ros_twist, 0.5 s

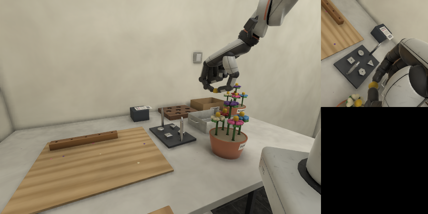R 312 -306 260, 2 0 -100, 91 -41 1, 4, tips 25 48 154, 26 82 157, 9 64 92, -14 60 82, -31 58 74. Base. Camera 290 298 365, 37 -89 -27, -92 -38 -1

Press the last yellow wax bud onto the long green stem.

twist: {linear: {x: -0.115, y: -0.062, z: 0.001}, angular: {x: 0.00, y: 0.00, z: 0.02}}
gripper: {position: 0.001}
thumb: {thumb_x: 0.000, thumb_y: 0.000, thumb_z: 0.000}
index: {index_x: 0.000, index_y: 0.000, index_z: 0.000}
middle: {middle_x: 0.000, middle_y: 0.000, middle_z: 0.000}
ring: {ring_x: 0.000, ring_y: 0.000, ring_z: 0.000}
little: {little_x: 0.000, little_y: 0.000, little_z: 0.000}
cmd_vel: {linear: {x: 0.000, y: 0.000}, angular: {z: 0.000}}
